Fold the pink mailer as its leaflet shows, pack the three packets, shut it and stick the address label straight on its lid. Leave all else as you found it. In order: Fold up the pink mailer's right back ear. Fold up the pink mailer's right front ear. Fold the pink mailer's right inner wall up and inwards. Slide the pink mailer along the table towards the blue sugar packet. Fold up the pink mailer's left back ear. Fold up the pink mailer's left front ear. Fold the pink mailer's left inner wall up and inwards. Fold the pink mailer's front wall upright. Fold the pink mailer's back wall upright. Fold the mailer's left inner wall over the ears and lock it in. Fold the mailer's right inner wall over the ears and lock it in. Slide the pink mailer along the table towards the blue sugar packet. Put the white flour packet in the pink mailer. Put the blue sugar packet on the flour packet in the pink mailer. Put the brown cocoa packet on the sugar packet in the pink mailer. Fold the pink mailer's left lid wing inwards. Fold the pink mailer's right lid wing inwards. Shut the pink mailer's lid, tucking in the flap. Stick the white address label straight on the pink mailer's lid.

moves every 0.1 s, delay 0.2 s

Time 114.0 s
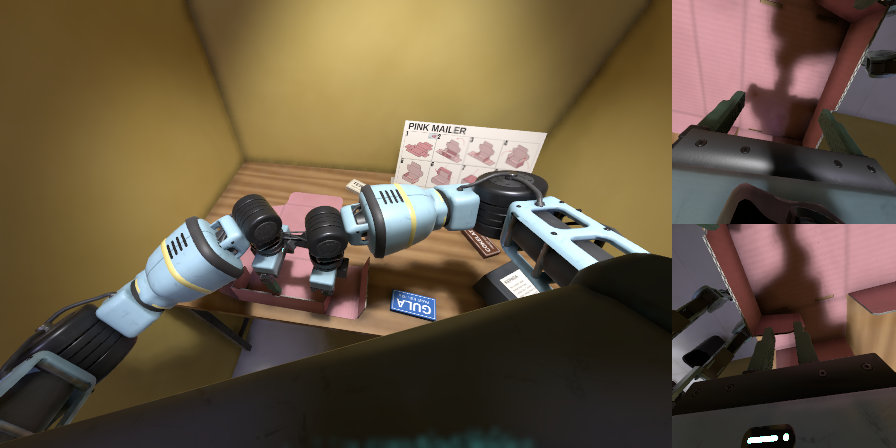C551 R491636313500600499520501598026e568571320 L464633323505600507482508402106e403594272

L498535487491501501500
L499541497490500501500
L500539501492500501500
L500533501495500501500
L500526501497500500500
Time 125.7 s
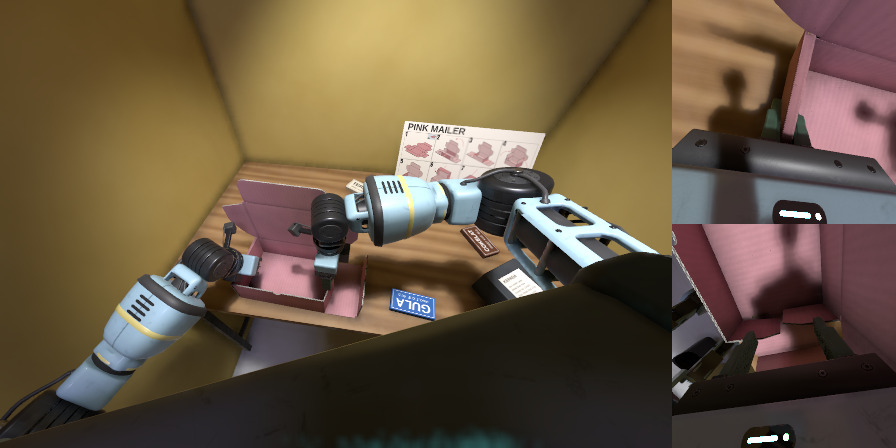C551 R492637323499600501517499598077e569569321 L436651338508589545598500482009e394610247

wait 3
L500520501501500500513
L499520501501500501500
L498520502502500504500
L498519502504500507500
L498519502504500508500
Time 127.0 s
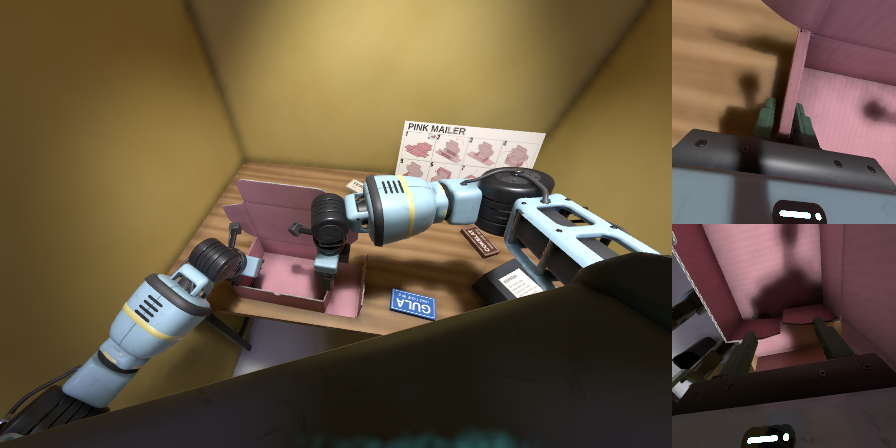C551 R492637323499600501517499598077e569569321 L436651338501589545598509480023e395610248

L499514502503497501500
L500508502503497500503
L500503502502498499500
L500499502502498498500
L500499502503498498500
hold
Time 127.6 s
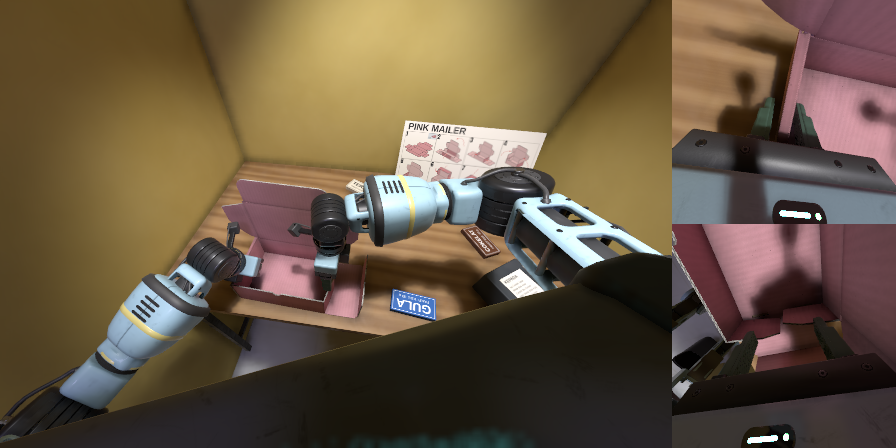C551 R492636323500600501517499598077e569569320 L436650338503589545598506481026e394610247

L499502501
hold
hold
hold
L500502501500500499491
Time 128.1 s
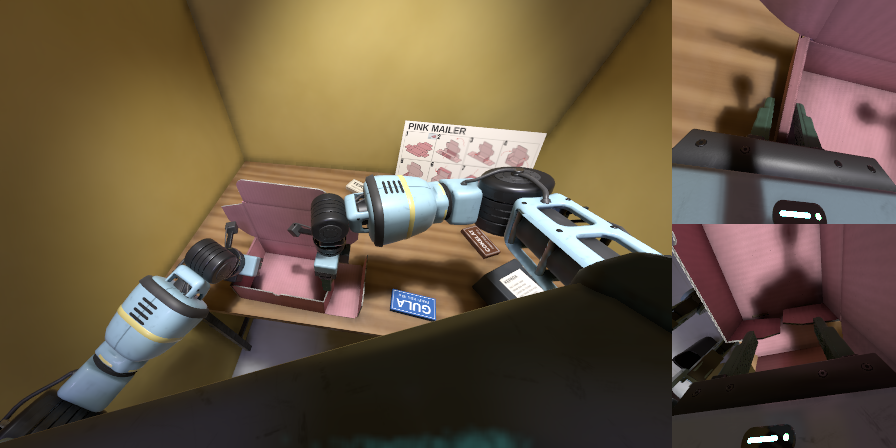C551 R492636323499600501517499598077e569569320 L436650338504588547598505482026e394610246

L500502502499501498483
L500502503
L501502504500501498494
L501502504500501498494
L501502504500500499495
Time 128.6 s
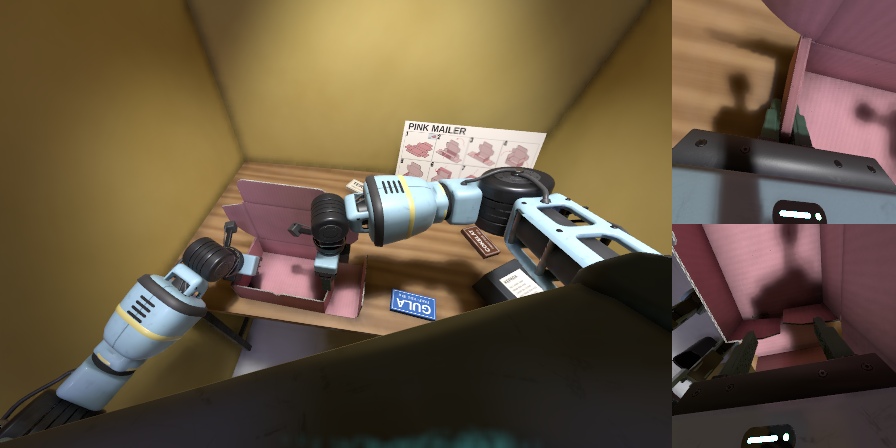C551 R493636323500600501518499598077e569569320 L437650338507589546598502481010e394610247

hold
hold
L500507502501500500507
L500511501
L499515501
L499518500
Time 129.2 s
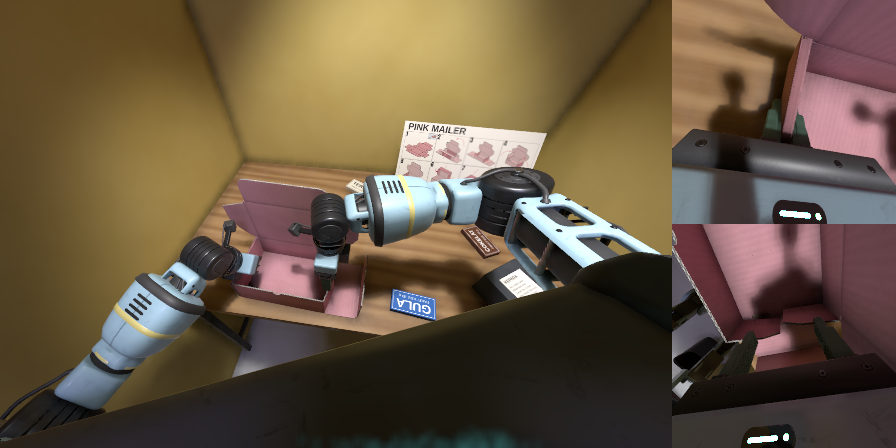C551 R492636323499600501518499598077e569569320 L437650339510589545598500480008e394610247

L499520500499499501500
L499523500
hold
hold
hold
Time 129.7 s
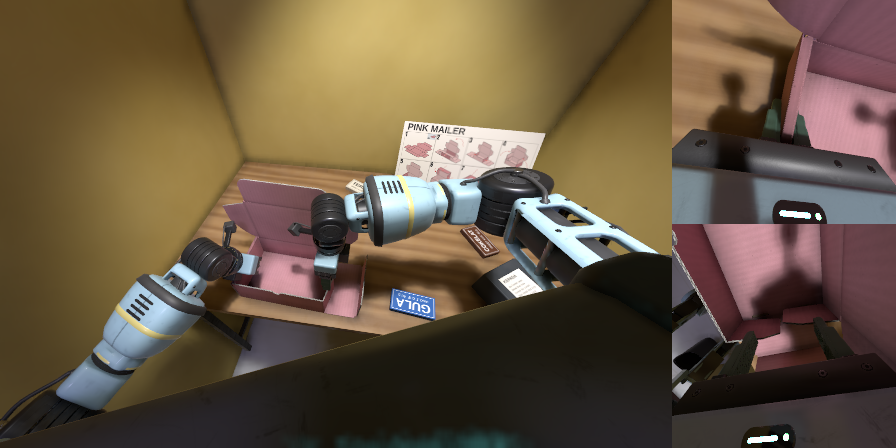C551 R492637324499600501518499598077e569569321 L437651339510588546598500480009e394610247

hold
hold
hold
hold
L499521501501500503500
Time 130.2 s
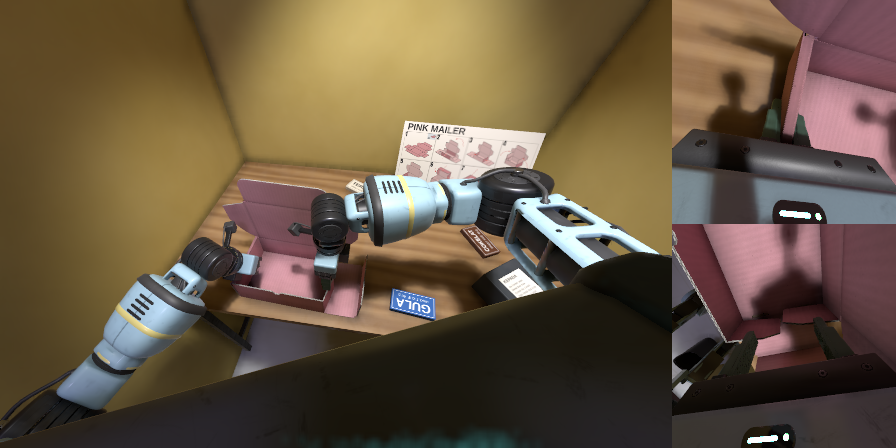C551 R492637323499600501518499598077e569569321 L437651339510588546598500480009e394610247

L498520501501500505500
L497520501502499507500
L497520501502499508500
L497519501502498507507
hold
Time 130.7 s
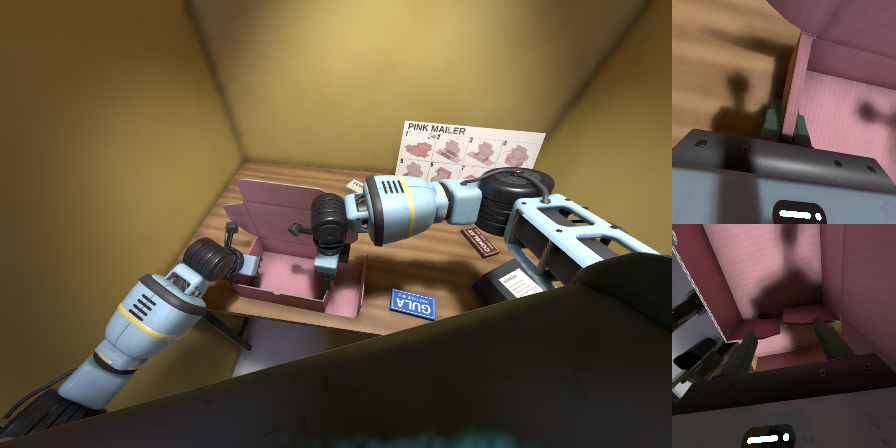C551 R492636323499600501518499598077e569569321 L436651339507588546598503479010e394610247

hold
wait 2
L497519501502497507500
L496520501502497509510
L496520501502497509500
L498520501502497506505
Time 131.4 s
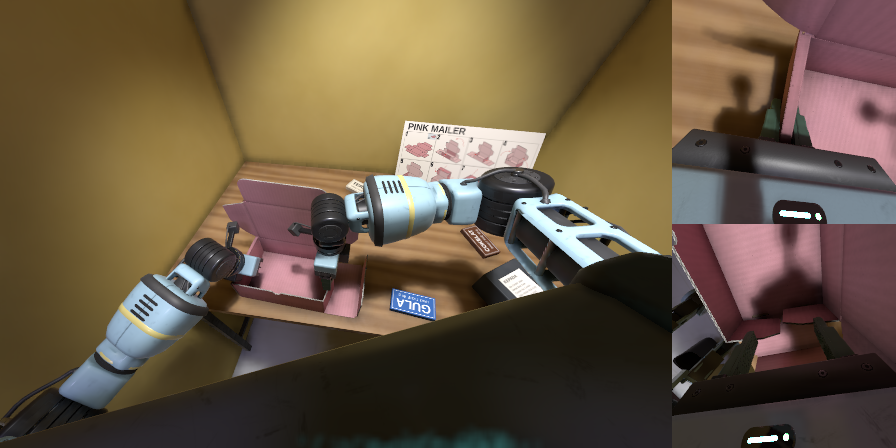C551 R492636323499600501518499598077e569569321 L436651339506588546597505478011e394610247

hold
L501518501503498501500
L502513501502498499500
L502508501502499497500e497502495
L503502501503499496500
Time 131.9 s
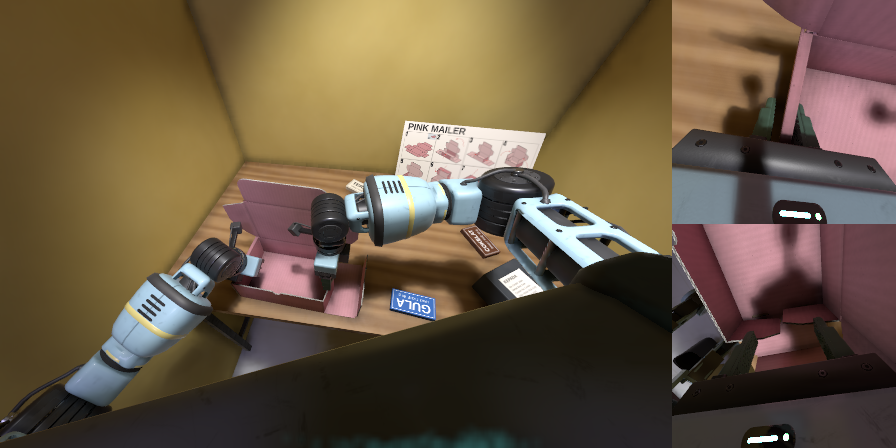C551 R492637323499600501518499598077e569569321 L435652339499589546597512479023e395610248

L502497501502499496503
L502497501502499497500
hold
hold
hold
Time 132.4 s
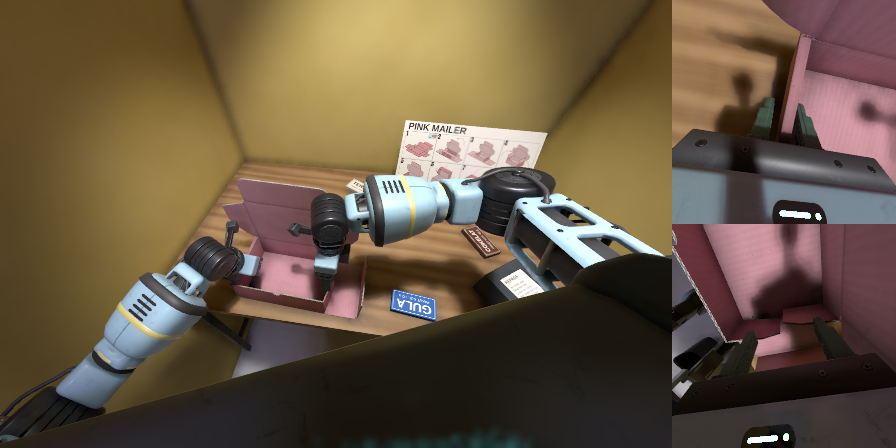C551 R492636322499600501518499598077e569569320 L436650338505589546598505480026e394609247

hold
hold
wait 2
L500504500
hold
hold
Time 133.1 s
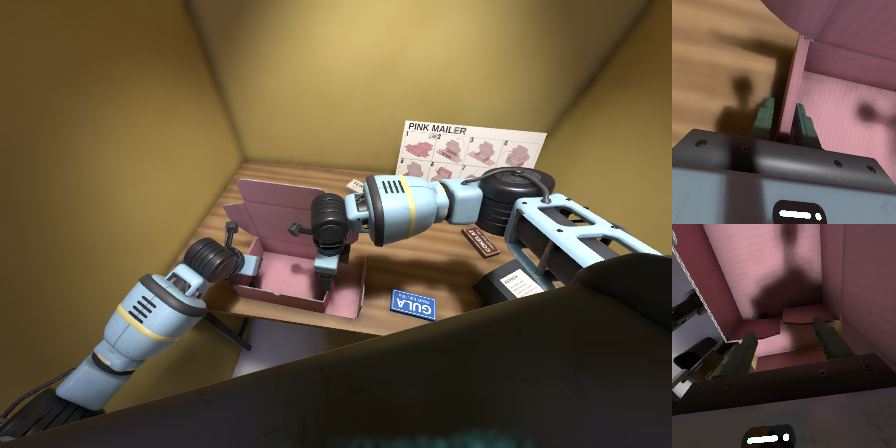C551 R492636323499600501518499598077e569569320 L436650338504588547598505481026e394610247

hold
L502501500493500499522
L505500498486501498540
L507500497486501500534
L508502494488500502540
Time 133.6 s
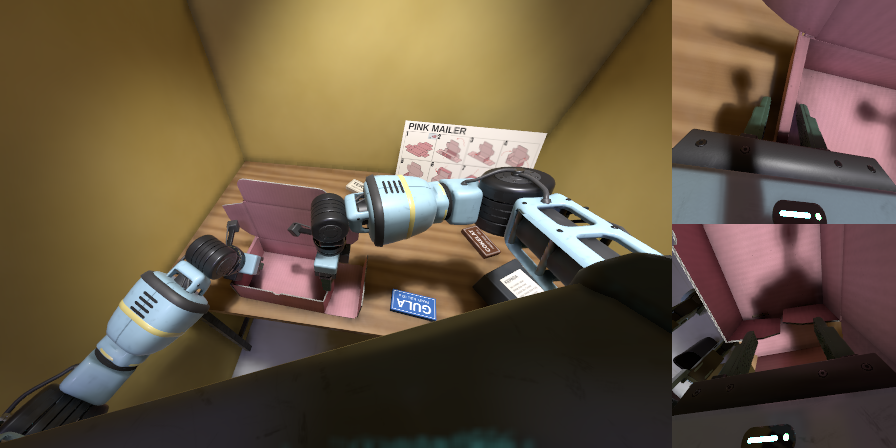C551 R492636323499600501518499598077e569569320 L437650338505591541598503480043e394609248

L510503493489499504528
R502508499500500500510 L512503493489499505531
R502494496504505503500 L514505492489500504500
R503479491508513507522 L513507492490500503500
R504474489509524511500 L509512494492499502500
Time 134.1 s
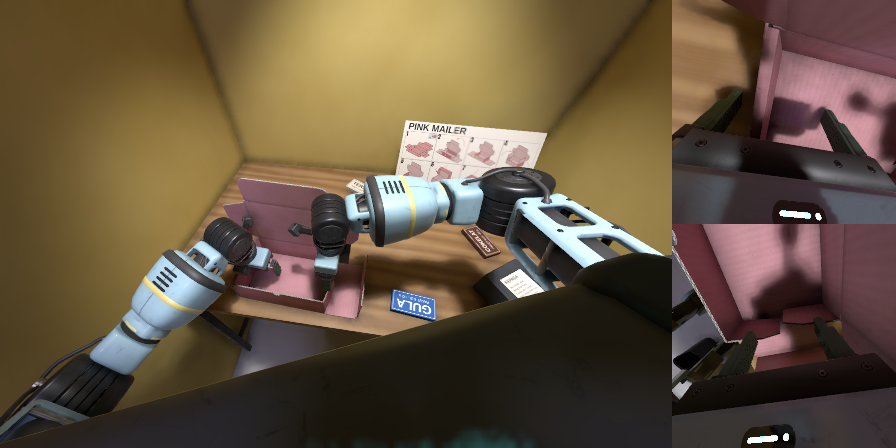C551 R492636322499600501518499598078e570569320 L442650335500598522598504480107e401607257

R506478488507533514510e523500494 L503516496495499501500
R508486491505537515500e523506492 L501515497497500501500
R510491495503538515500e521511491
R512496498499539513500e519514490
R512499500494539512500e517514490
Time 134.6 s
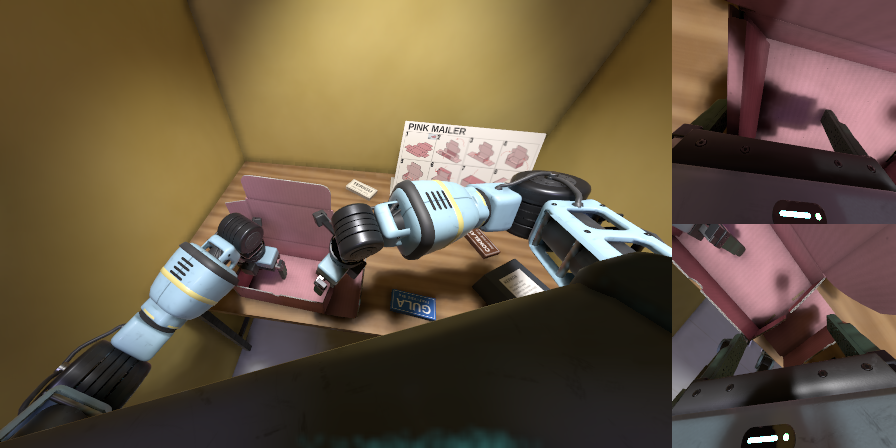C551 R496625317483596521568496574110e581569318 L445653333499600510598503480108e406606262

R513501503492539512500e518513489
R514504505491538512500e519513487
R515504505491538512500e519513486
R514504505492536511500e517511487
R508504504495523507500
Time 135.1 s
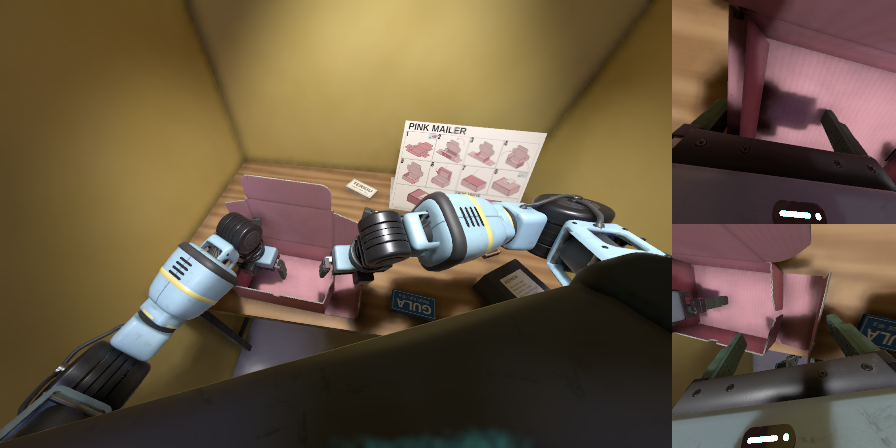C551 R503625317478594525598521508110e591576312 L445653333500600509598502480108e406606262

hold
R500501501
hold
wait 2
R500499500
R500499499
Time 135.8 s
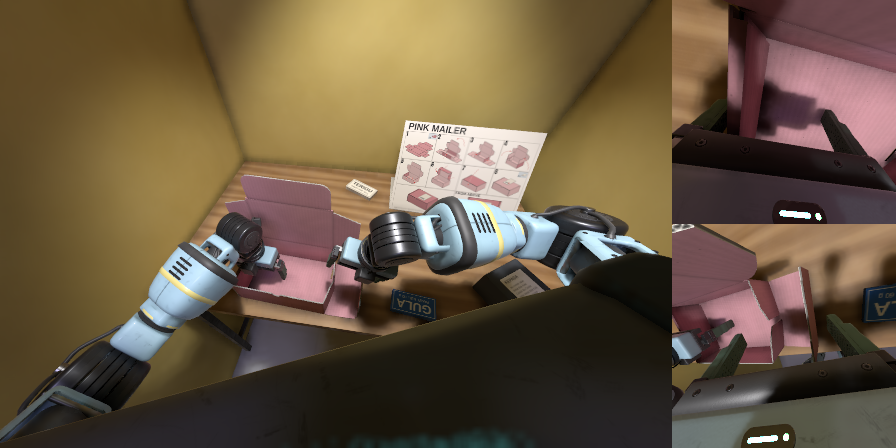C551 R506626318477594526594528480110e596579308 L445653333500600509598502480108e406606262

hold
hold
hold
R494521500497500496500
R488542500494500493500
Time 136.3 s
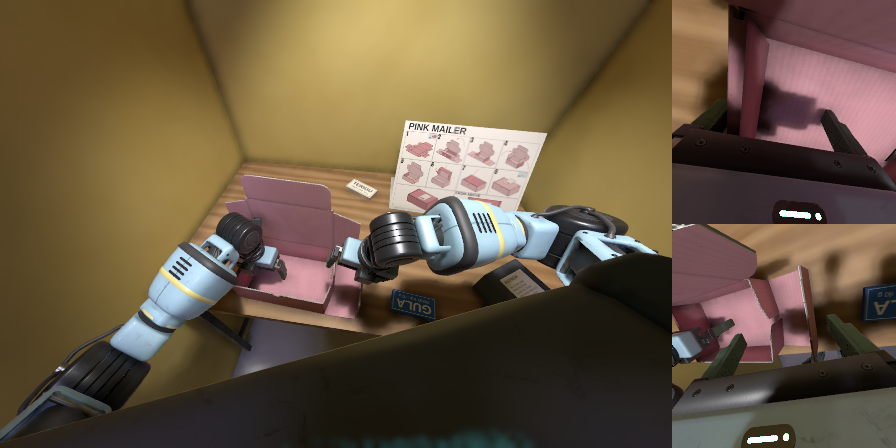C551 R506625318477594526594528481110e596579308 L445653333500600509598502480108e406606262

R490551501490498495500
R496549501487497500500e496513494
R499537501488498502500 L501513497
R497521502492499502500
R494510501
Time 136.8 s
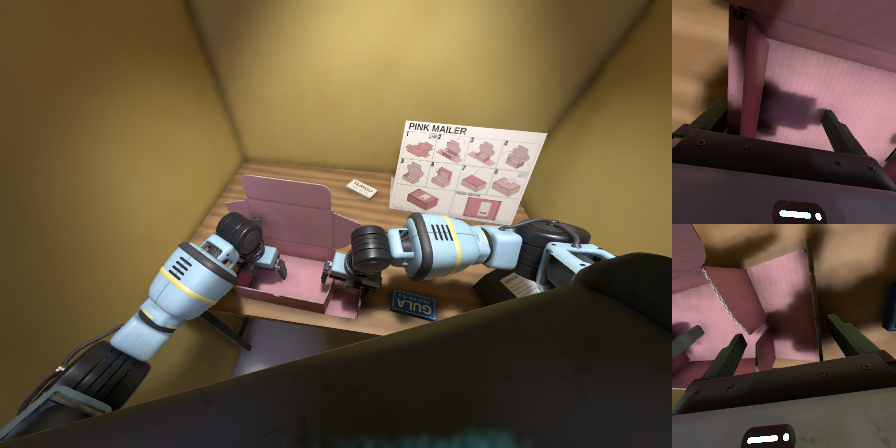C551 R502647318482598509596520479110e589587307 L445653333500600509598502480108e406606262

R493502502
R495497502501500500500
R497493502503500501500
R497484502506501504500
R495476502509502506500
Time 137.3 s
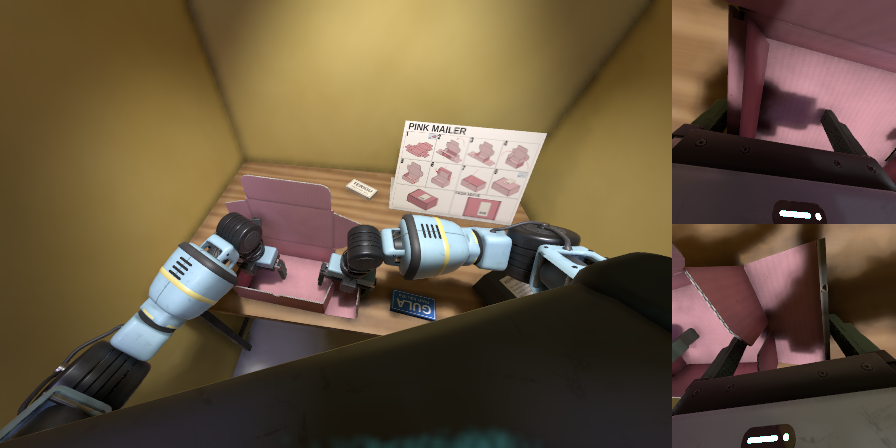C551 R499650318481598505596520479110e587589307 L445653333500600509598502480108e406606262

R491473503511503507500
R487474503510503508500
R483478504508502509500
R478483505506501511492e498500501
R474489506503500513500e497503500
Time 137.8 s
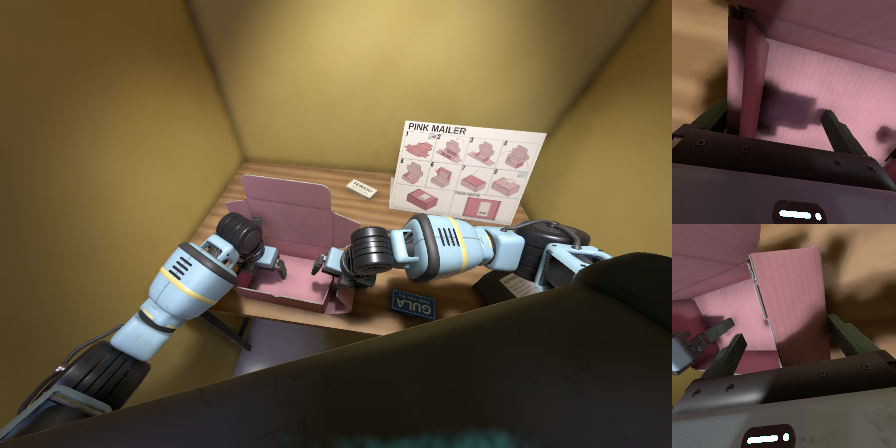C551 R495637319470592523592535480110e589587307 L445653333500600509598502480108e406606262

R474495507502500513474e496507497
R486502507504502508500e498509496
R499506506506503501481
R504510506505503494500
R502511509504503489496
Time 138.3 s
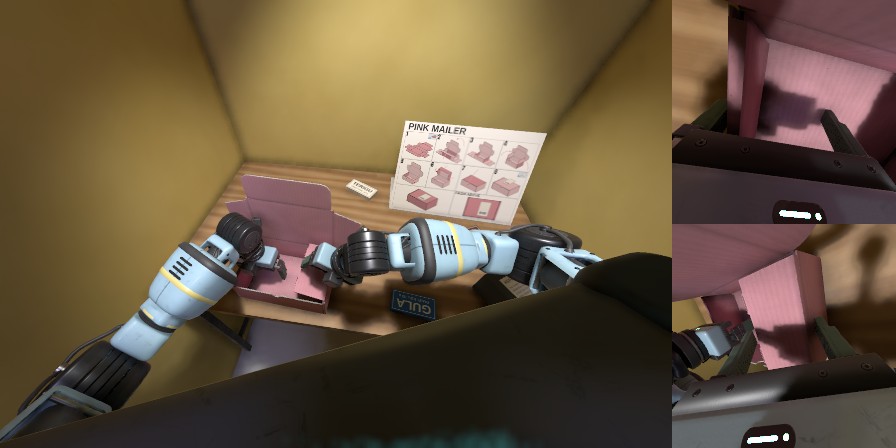C551 R485633322455584531584551482073e587589306 L445653333500600509598502480108e406606262

R502512507503503484500
R501513507503503482495
R502514507503502481500
R503517508503502482492e469498507
R505519507503501482500
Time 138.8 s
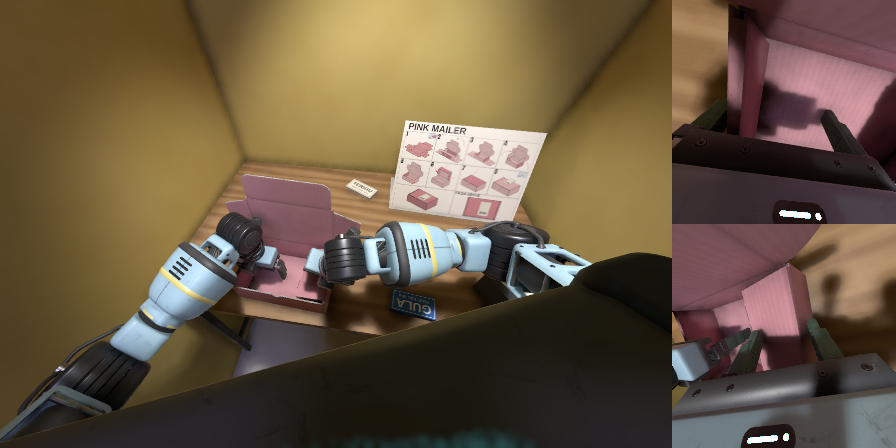C551 R487638325480590538594529480061e577590309 L445653333500600509598502480108e406606262

R504519507504501482486
R508519506504501483500
R508518506503500487474
R511514503502500494500
R509509501502500502490
